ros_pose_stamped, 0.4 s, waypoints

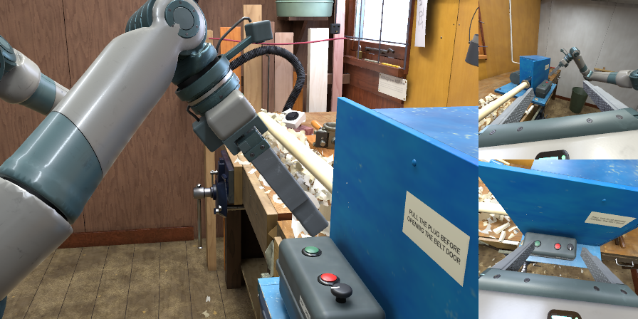R 645 -418 230, 60 0 -80, -1 -100 0, 120. L 500 106 343, 19 -98 -9, -93 -21 31, 128. Camera 490 -973 454, 14 95 -29, 99 -14 0
right_pose: {position: {x: 0.6449, y: -0.4177, z: 0.2300}, orientation: {x: -0.948, y: 0.004, z: -0.319, w: 0.000}}
right_gripper: {position: 0.1203}
left_pose: {position: {x: 0.5003, y: 0.1064, z: 0.3429}, orientation: {x: 0.637, y: -0.376, z: 0.446, w: 0.504}}
left_gripper: {position: 0.1280}

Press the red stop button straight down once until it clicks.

right_pose: {position: {x: 0.6143, y: -0.4182, z: 0.2542}, orientation: {x: -0.948, y: 0.003, z: -0.317, w: 0.000}}
right_gripper: {position: 0.1280}
left_pose: {position: {x: 0.5004, y: 0.1063, z: 0.3428}, orientation: {x: 0.637, y: -0.376, z: 0.446, w: 0.504}}
